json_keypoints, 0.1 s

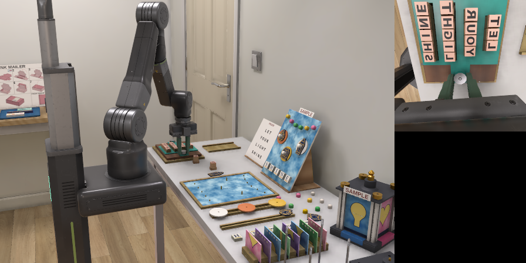R 347 222 41, 0 0 -100, 100 7 0, 25. Base. Camera -217 -1478 653, 33 90 -28, 94 -35 -1
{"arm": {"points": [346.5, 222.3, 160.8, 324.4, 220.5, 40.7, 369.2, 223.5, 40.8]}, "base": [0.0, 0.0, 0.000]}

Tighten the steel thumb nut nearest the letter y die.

{"arm": {"points": [346.3, 222.6, 160.7, 336.6, 221.9, 40.7, 356.6, 222.6, 40.7]}, "base": [0.0, 0.1, 0.000]}
